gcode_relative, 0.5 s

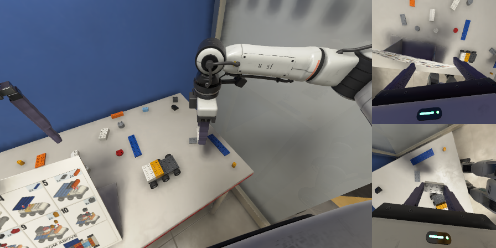R 442 -156 177, 0 -1 -100, -96 29 0, 63. L 380 270 311, 0 0 -100, 50 -86 0, 128. Base. Head -15 47. Camera 147 -21 566, 66 -18 -73, -26 -97 0

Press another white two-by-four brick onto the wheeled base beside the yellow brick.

T1 G91 G1 X-9.9 Y101.1 Z-34.9 A0.4 B0.0 C18.7 S52.9
